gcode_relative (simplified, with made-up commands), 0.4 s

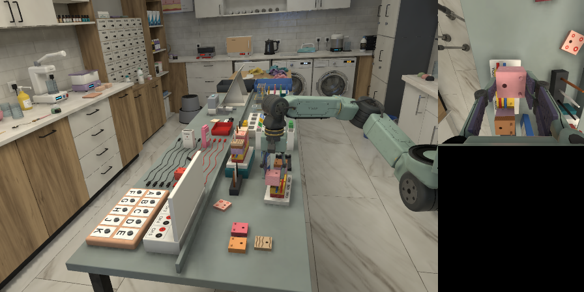R 673 65 117, 1 0 -100, 90 43 1, 49. Base. Camera 171 870 631, 63 -67 -39, -75 -66 -6

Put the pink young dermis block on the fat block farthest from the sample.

G91 G1 X-4.7 Y-14.8 Z-2.9 A0.0 B0.0 C0.0 S39.8
